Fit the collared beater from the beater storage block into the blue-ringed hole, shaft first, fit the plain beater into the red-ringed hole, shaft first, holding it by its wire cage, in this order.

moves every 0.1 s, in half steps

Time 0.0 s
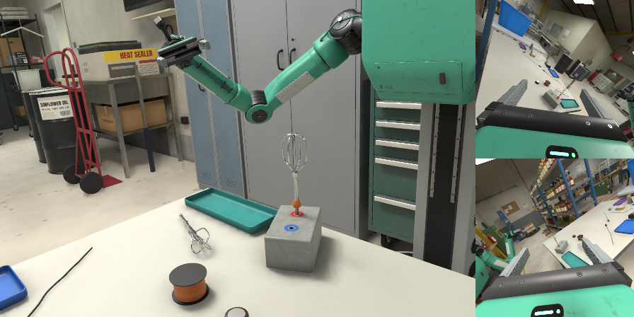C516 R467499487530508405408527473110e514550578 L600509362402507484482460590110e676585413

R503498500 L503498500
L494500503500500497500
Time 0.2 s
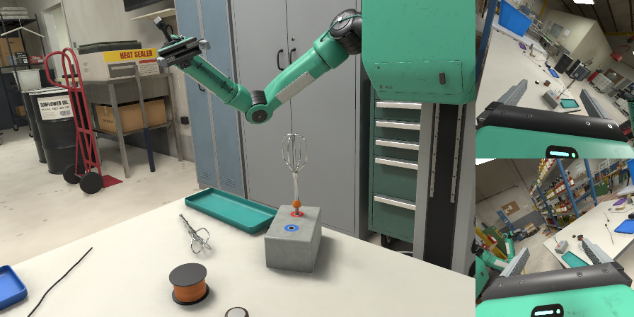C516 R467499487530508405408527473110e514550578 L600509362402507484482460590110e676585413

L483502509498502493496
R501498501 L462506516498502484500
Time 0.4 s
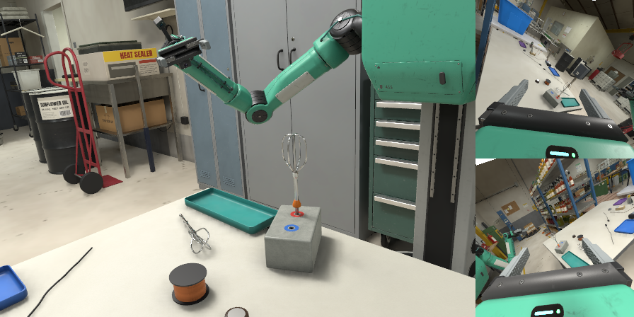C516 R467499487530508405408527473110e514550578 L597510363402511484482461590106e676585412

L438512524498504476495
L419516530496506466500
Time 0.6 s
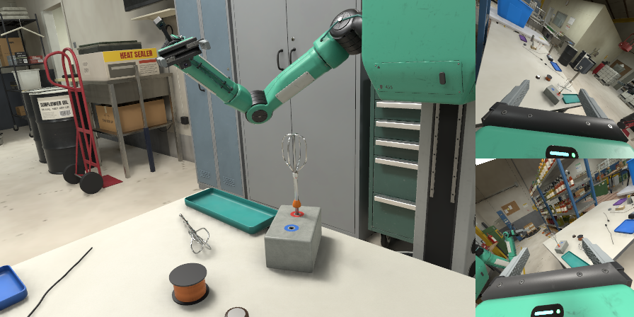C516 R467499487530508405408527473110e514550578 L589511366403520486479464591102e675583407

L406518535496506460496e462454409
L403518538498506459500e441446405
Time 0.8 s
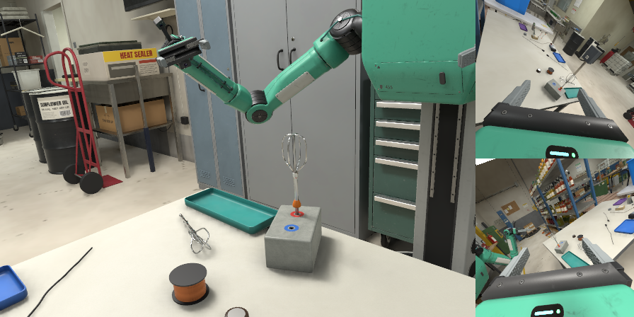C516 R467499487530508405408527473110e514550578 L579514370407534487476468592098e672578398

L402518539498506459496e426440410
L403516538496506458500e412436419
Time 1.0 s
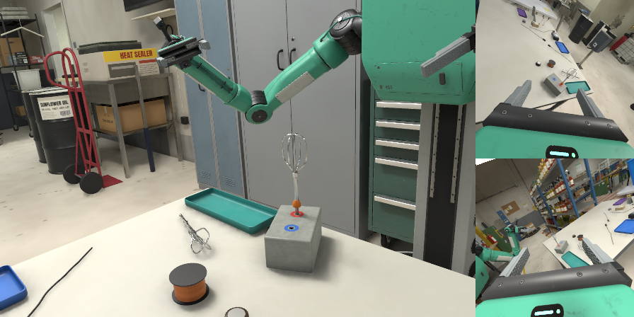C516 R467499487530508405408527473110e514550578 L571515373411544489474472592094e664572388

L405516536495506459496e398434436
L405514539495508459500e402422434
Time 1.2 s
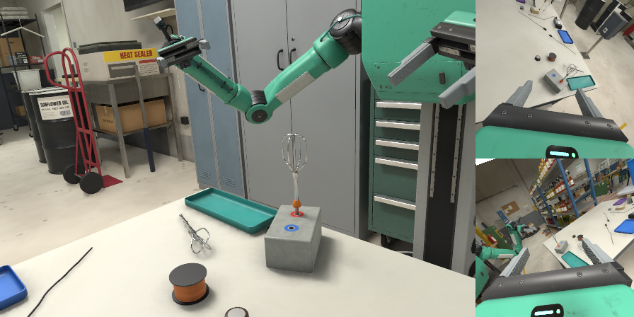C516 R467499487530508405408527473110e514550578 L558518377420560489472479594090e654565381

L403514541498508459496e416400426
L403514538498506459500e422386428
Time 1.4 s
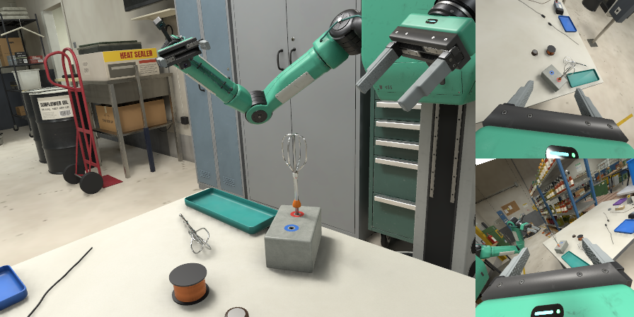C516 R467499487530508405408527473110e514550578 L548519382430571490471485595086e645555374

L408516536498506459497e415382444
L410514536498508459500e410384461
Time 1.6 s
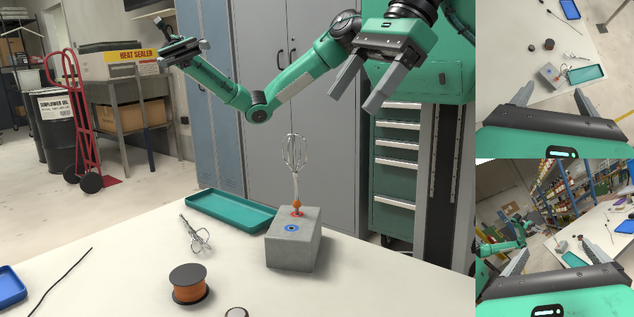C516 R467499487530508405408527473110e514550578 L538521385442581491471491595083e636543367

L415512535498508462500e413386475
L424508530498506468500e420392488
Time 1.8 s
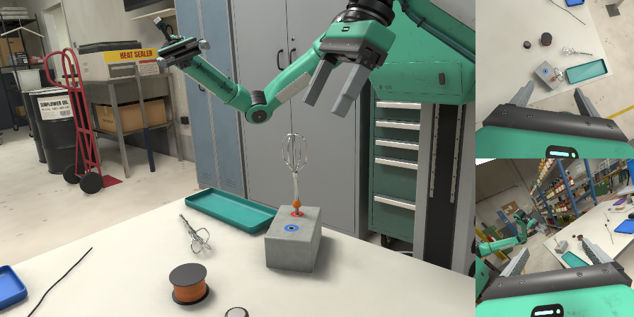C516 R467499487530508405408527473110e514550578 L529523389453588491473496596083e627531365

L438506524498504473497e433408497
L458502518498504482500e452438504
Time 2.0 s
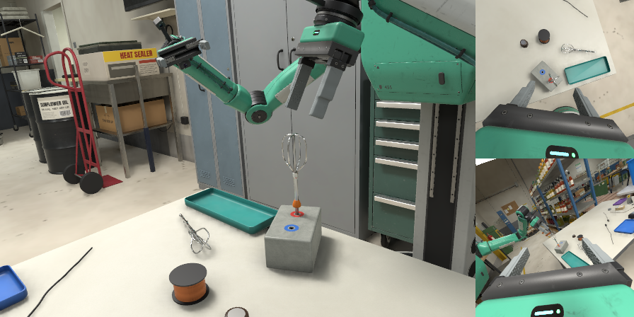C516 R467499487530508405408527473110e514550578 L523524391462592490474499596080e620521364

L475500512500502489500
L487500507
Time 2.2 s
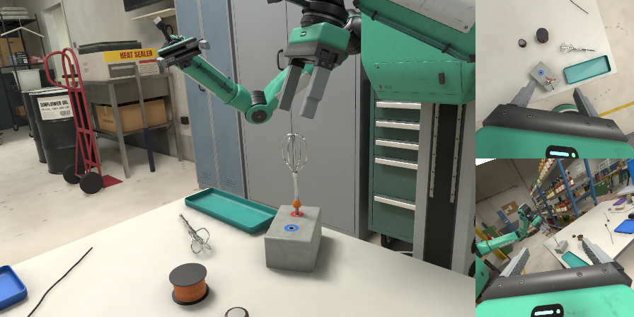C516 R467499487530508405408527473110e514550579 L520524392465593490474500597080e616517365

L497498503501502499500
hold
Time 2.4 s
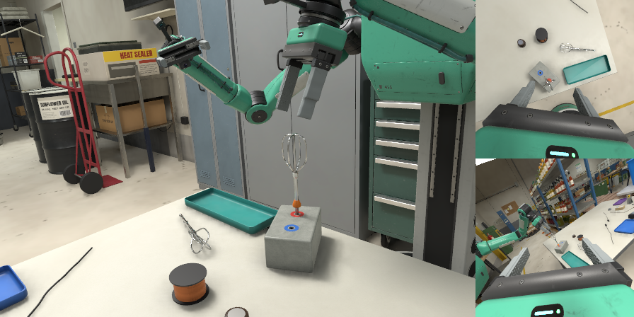C516 R467499487530508405408527473110e514550579 L520524392465593491475500597080e615517365

L503498500500500500500
hold
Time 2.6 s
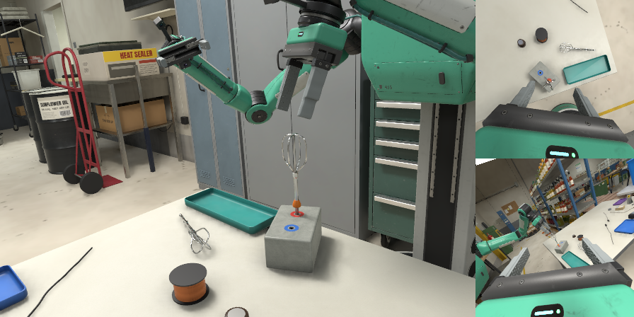C516 R467499487530508405408527473110e514550579 L520524392465593491475500597080e615517366

L506502497
L511506491500500500493
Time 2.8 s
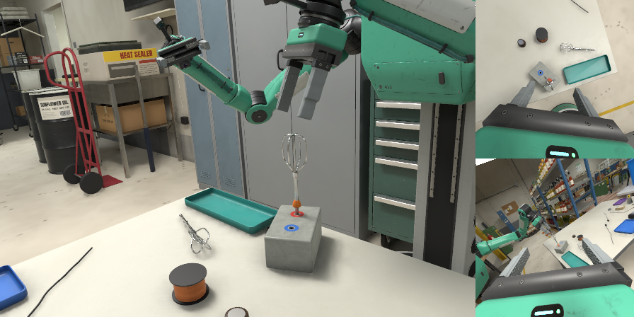C516 R467499487530508405408527473110e514550579 L520524392465593490475500597080e615517365

L512522487
L508542486500500500488
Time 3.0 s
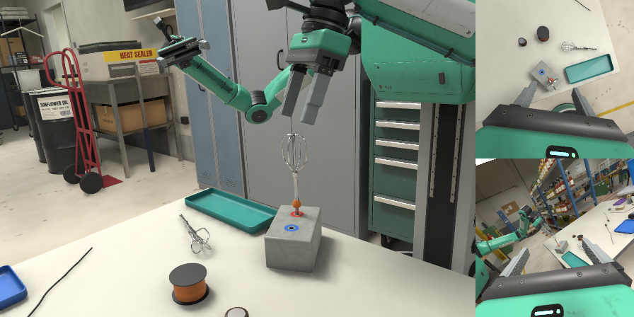C516 R467499487530508405408527473110e514550579 L521527390465593490475500597067e617518365

L500554486
L488554489500500500495
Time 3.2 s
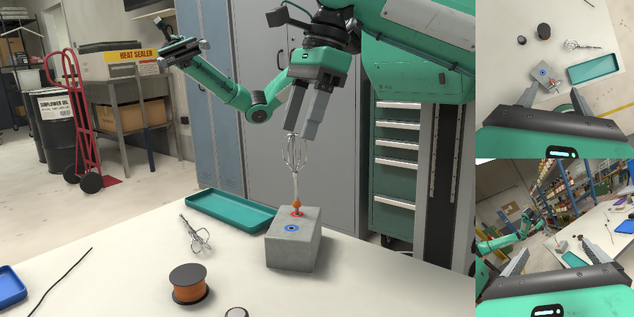C516 R467499487530508405408527473110e514550579 L520533389465593490475500597062e619521365

L484550493
L484542496
